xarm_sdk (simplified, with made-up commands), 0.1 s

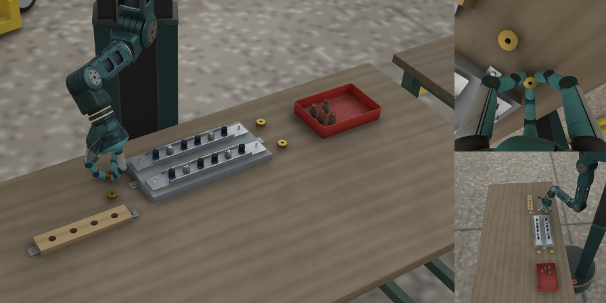R 357 -64 17, 0 0 -100, -74 -67 0, 18, tips 0 -16 152, 15 9 152, -16 9 152. Base. Camera 1784 60 1229, -77 9 -63, 8 100 4
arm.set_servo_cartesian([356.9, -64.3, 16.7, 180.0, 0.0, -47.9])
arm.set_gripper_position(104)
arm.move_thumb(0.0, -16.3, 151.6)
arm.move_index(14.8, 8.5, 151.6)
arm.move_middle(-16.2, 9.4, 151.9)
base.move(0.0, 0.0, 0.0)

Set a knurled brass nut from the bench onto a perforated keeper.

arm.set_servo_cartesian([356.9, -64.3, 23.7, 180.0, 0.0, -47.4])
arm.set_gripper_position(18)
arm.move_thumb(0.0, -4.6, 145.8)
arm.move_index(-0.2, 0.5, 143.6)
arm.move_middle(0.5, -0.5, 142.9)
